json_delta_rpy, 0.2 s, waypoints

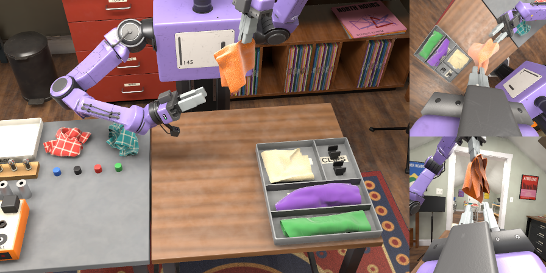R 439 -35 278, 5 90 43, 96 -17 24, 27. L 426 87 457, 13 -19 -97, -82 -57 0, 4. Base. Camera 1461 -80 1177, -69 4 -72, 8 100 -2

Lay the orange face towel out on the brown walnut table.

{"right": {"position": {"x": 3.7, "y": 8.4, "z": 5.1}, "rotation": {"roll": 1.1, "pitch": -2.0, "yaw": -1.5}}, "left": {"position": {"x": -1.0, "y": 0.0, "z": 0.0}, "rotation": {"roll": 0.0, "pitch": -0.1, "yaw": 5.5}}, "base": {"forward": 0.1, "left": 0.0, "turn_left": 0.0}}
